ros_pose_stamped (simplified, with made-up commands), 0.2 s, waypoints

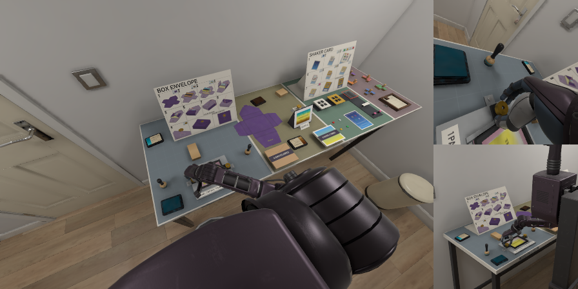R 371 -48 40, 1 -1 -100, 87 49 0, 29, tips 11 18 104, 21 59 105, 5 60 106, -8 34 47, -18 35 43. Base. Head -29 57. Camera 111 -37 711, 48 -26 -84, -48 -88 0
pose: {position: {x: 0.3710, y: -0.0477, z: 0.0400}, orientation: {x: 0.503, y: 0.864, z: -0.001, w: 0.005}}
gripper: {position: 0.0288}
thumb: {thumb_x: 0.0114, thumb_y: 0.0181, thumb_z: 0.1042}
index: {index_x: 0.0206, index_y: 0.0593, index_z: 0.1051}
middle: {middle_x: 0.0048, middle_y: 0.0598, middle_z: 0.1055}
ring: {ring_x: -0.0081, ring_y: 0.0342, ring_z: 0.0473}
little: {little_x: -0.0182, little_y: 0.0347, little_z: 0.0426}
base: {forward: 0.0000, left: 0.0000, turn_left: 0.000}
head: {pan: -0.498, tilt: 1.000}

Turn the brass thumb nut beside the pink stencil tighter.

pose: {position: {x: 0.3706, y: -0.0467, z: 0.0390}, orientation: {x: 0.251, y: 0.968, z: -0.001, w: 0.000}}
gripper: {position: 0.0286}
thumb: {thumb_x: 0.0124, thumb_y: 0.0201, thumb_z: 0.1042}
index: {index_x: 0.0196, index_y: 0.0573, index_z: 0.1051}
middle: {middle_x: 0.0053, middle_y: 0.0574, middle_z: 0.1055}
ring: {ring_x: -0.0081, ring_y: 0.0337, ring_z: 0.0529}
little: {little_x: -0.0177, little_y: 0.0332, little_z: 0.0477}
base: {forward: -0.0001, left: -0.0001, turn_left: 0.000}
